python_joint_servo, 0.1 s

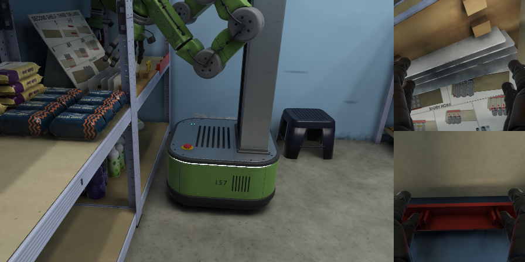R joints 18 51 23 38 135 131 24, 686 -380 561, 14 0 -99, -2 100 0, 126, tips 18 -74 147, 18 74 147, -18 66 147, -18 -66 147. L joints -14 -49 78 111 115 154 14, 387 122 592, 41 -9 -91, 40 91 9, 126, tips 18 74 147, 18 -74 147, -18 -74 147, -18 74 147. Torso joints 264. Base. Camera 33 1289 817, 6 -92 -39, -100 -8 3
right.servo_j([0.310, 0.883, 0.410, 0.657, 2.353, 2.287, 0.420])
right.gripper.move(0.126)
right.move_thumb(0.018, -0.074, 0.147)
right.move_index(0.018, 0.074, 0.147)
right.move_middle(-0.018, 0.066, 0.147)
right.move_ring(-0.018, -0.066, 0.147)
left.servo_j([-0.246, -0.864, 1.368, 1.937, 2.000, 2.681, 0.247])
left.gripper.move(0.126)
left.move_thumb(0.018, 0.074, 0.147)
left.move_index(0.018, -0.074, 0.147)
left.move_middle(-0.018, -0.074, 0.147)
left.move_ring(-0.018, 0.074, 0.147)
torso.move(0.264)
base.move(0.000, 0.000, 0.000)

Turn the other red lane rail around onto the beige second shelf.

right.servo_j([0.310, 0.887, 0.404, 0.655, 2.356, 2.283, 0.423])
right.move_middle(-0.018, 0.055, 0.149)
right.move_ring(-0.018, -0.056, 0.149)
left.servo_j([-0.244, -0.859, 1.367, 1.932, 2.002, 2.680, 0.247])
left.move_middle(-0.018, -0.073, 0.147)
